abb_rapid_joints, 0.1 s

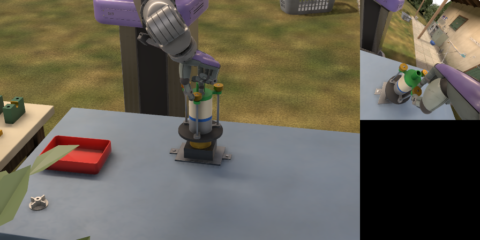R joints -29 90 281 32 -111 -121, 606 410 1002, 0 1 -100, -92 40 1, 2, tips 17 31 121, 15 65 123, 7 32 71, -8 28 66, -17 31 57. Torso joints 702. Base. Camera 1735 777 1561, -83 -30 -47, -33 94 -2
MoveAbsJ [-29.4,90.1,281.5,31.8,-111.1,-121.1], vmax, fine, tool0;
g_MoveTo 2.5;
Set_thumb [16.9,30.9,121.3];
Set_index [15.3,65.2,122.6];
Set_middle [7.0,31.6,71.4];
Set_ring [-8.1,28.3,66.0];
Set_little [-16.9,30.9,57.0];
Set_torso [701.7];
Set_base [0.0,0.0,0.0];

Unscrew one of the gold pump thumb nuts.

MoveAbsJ [-27.9,90.1,253.2,35.5,-102.1,-106.0], vmax, fine, tool0;
g_MoveTo 3.3;
Set_thumb [15.9,29.9,121.3];
Set_index [15.4,65.8,122.6];
Set_middle [6.9,31.6,72.4];
Set_ring [-8.2,28.3,66.8];
Set_little [-16.4,31.0,57.4];
Set_base [0.1,-0.1,0.0];
